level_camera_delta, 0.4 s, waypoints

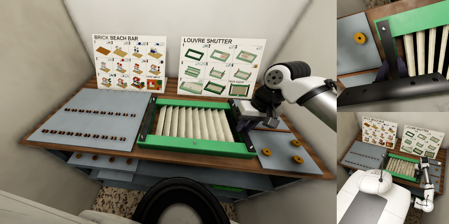R 294 367 266, 0 100 0, -100 0 10, 24. Base. Camera 1240, 0 72 70, 100 0 0

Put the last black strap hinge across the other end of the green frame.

R500500500500500500515 B500500500
